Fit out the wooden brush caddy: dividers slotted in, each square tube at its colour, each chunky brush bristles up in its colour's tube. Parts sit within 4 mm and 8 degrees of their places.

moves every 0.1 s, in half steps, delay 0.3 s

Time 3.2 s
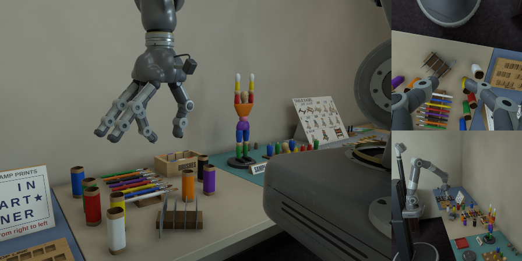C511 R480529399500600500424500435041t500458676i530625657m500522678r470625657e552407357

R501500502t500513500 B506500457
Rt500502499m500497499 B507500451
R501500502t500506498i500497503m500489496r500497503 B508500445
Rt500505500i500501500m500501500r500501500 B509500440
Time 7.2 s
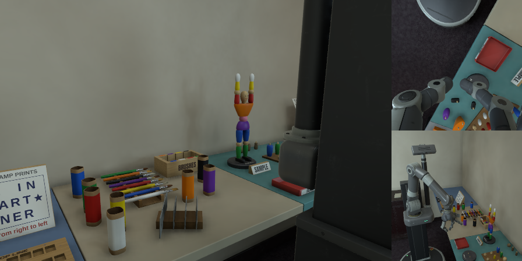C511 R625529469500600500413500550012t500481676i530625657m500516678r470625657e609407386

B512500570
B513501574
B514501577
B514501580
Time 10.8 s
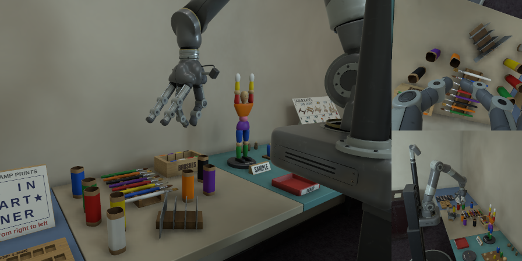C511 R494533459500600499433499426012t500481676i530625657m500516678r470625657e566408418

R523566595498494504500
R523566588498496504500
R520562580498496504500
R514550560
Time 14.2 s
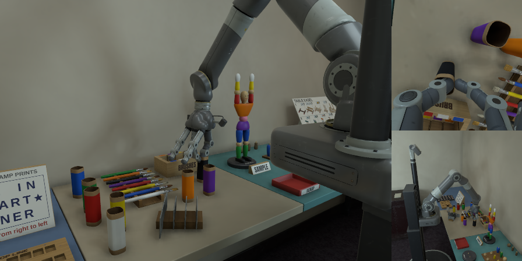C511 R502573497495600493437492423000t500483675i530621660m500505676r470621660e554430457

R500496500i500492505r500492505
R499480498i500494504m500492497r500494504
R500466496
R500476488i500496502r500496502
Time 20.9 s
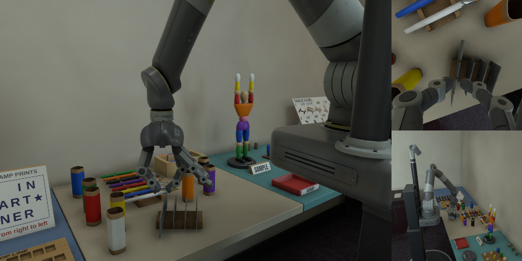C511 R476572425500600500600500508011t500481676i530623659m500516678r470622659e524430379

R500500500500500500500
hold
hold
R506516501
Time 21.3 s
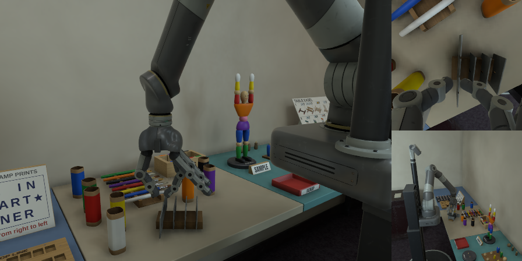C511 R475574424500600500600500499011t500481676i530623659m500516678r470622659e523431378

R507534503500498500500
R504540502
R503534501
R502518499
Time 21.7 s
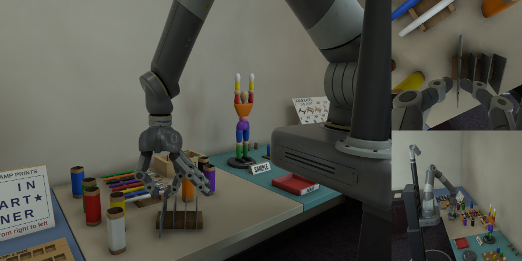C511 R476575424500600500600500499011t500481676i530623659m500516678r470622659e522432378

hold
R502502499m500502501
Rm500503501
hold
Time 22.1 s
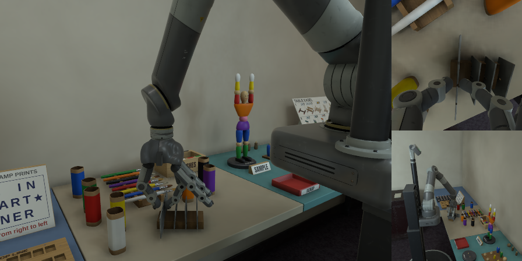C511 R476582424500600500600500499010t500481676i530623659m500515677r470622659e518436379

hold
Rm500504501
hold
Rt500505500i500502498m500497501r500502498
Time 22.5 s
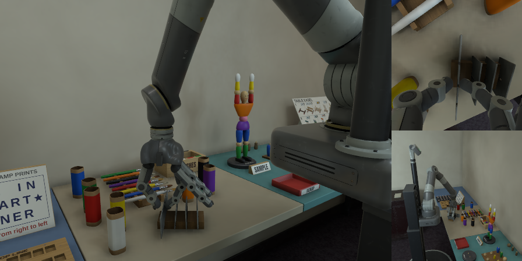C511 R476582424500600500600500499010t500481676i530623659m500515677r470622659e518436379

hold
Rt500505500m500495500
Rt500505500m500494500
Rt500505500m500498500r500503497
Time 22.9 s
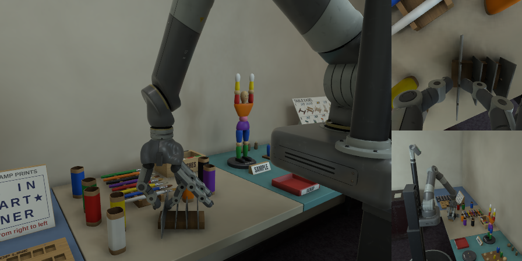C511 R476582424500600500600500499010t500482676i530623659m500516678r470622659e518436379

Rt500501500m500498499
Rt500503498i500501499m500493496r500502498
Rt500506497i500497502m500487494r500498502
R500494500t500508496i500493505m500485493r500494505
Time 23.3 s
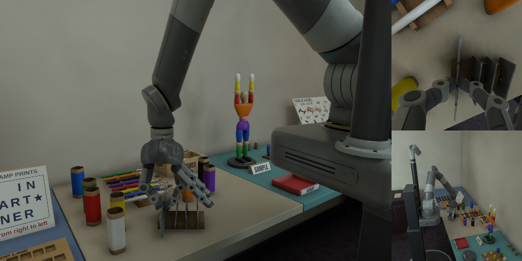C511 R476583424500600500600500499001t500487676i530622659m500511679r470621660e518436379

R500476500i500492506m500486494r500492506
R500462507500502500500t500508496i500495503r500492506
R503460527500506500500i500498501r500494504
R503464553500510500500r500494504
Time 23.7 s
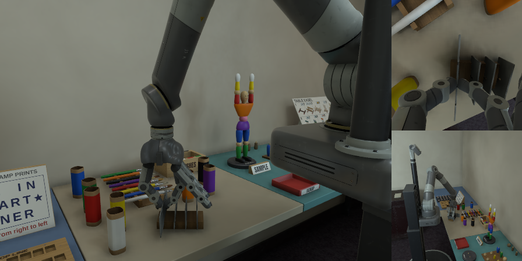C511 R476581424500600500600500500000t500489675i530613667m500510677r470617664e518435379

R504472588501518497500
R507476614501524497500i500504497r500495503
R506480624499530498500
R507480626499534498500
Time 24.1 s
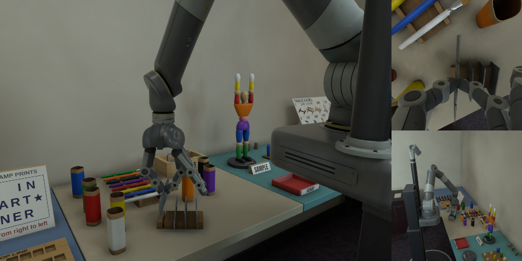C511 R477573432500600500600500493000t500489675i530604673m500510677r470608670e521431381

R507482626501534497500r500497502
R507484626501536497500
R508484628499538498500
R510486627499538498500
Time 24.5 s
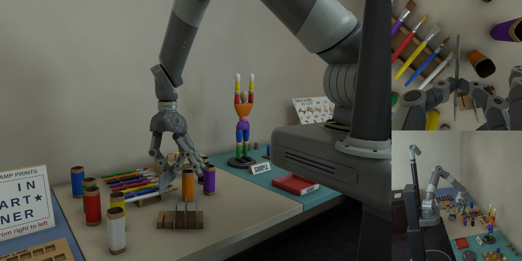C511 R478568460502600499595498470000t500489675i530602674m500510677r470605672e516435393

R508486628499538498500r500501499
R507488626499536498500
R507488626500534500500r500500499
R509490625500532500500i500506496r500498501
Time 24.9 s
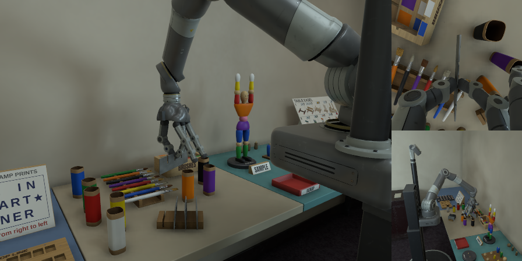C511 R480565488504600497582495444000t500489675i530602674m500510677r470602674e509444409

R509492622500528500500r500496502
R508496609500522500500r500495502
R504502581500514500500
R501504549501508502500r500497501
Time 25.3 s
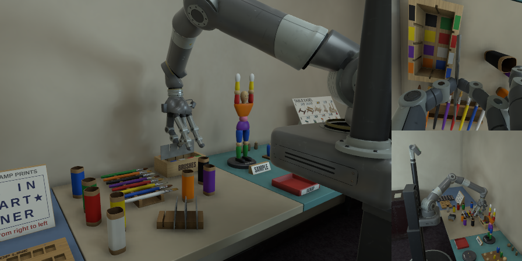C511 R481563516504600495565493424000t500489675i530602674m500510677r470602673e506456430

R501502521r500497501
hold
R499500498503500501500
hold
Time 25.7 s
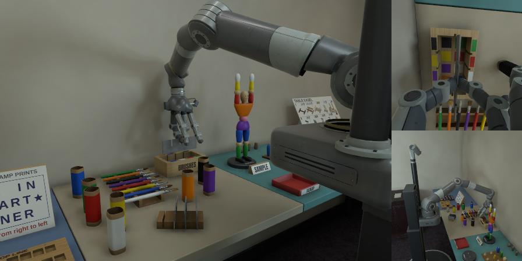C511 R482563532504600493557492418000t500489675i530603674m500510677r470596675e509466446

R500500500
R500502500
R498514501502500499500
R497524502502500496500
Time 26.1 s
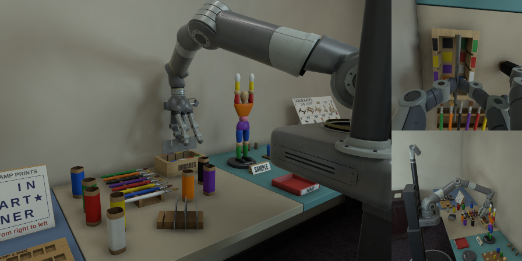C511 R482563532504600495557493418000t500489675i530603674m500510677r470595676e509466446

R497526502
R500526500
R503532501
R501540502
